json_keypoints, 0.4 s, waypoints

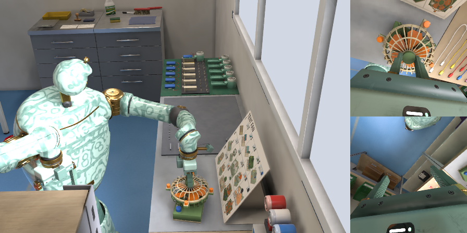R 379 -260 277, 0 0 -100, 0 100 0, 110. L 584 167 141, 1 1 -100, 69 -72 0, 32. Base. Camera 1301 -754 1113, -56 66 -50, 78 63 -3
{"right": {"points": [379.0, -259.5, 397.4, 378.7, -324.6, 277.4, 378.7, -194.6, 277.4]}, "left": {"points": [583.3, 166.4, 261.1, 602.1, 148.3, 141.1, 566.0, 186.1, 141.2]}, "base": [0.0, 0.0, 0.000]}

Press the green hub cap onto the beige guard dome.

{"right": {"points": [379.1, -259.3, 397.4, 378.7, -324.4, 277.5, 378.8, -194.4, 277.4]}, "left": {"points": [584.1, 166.0, 265.1, 591.1, 159.8, 145.0, 577.3, 174.3, 145.1]}}
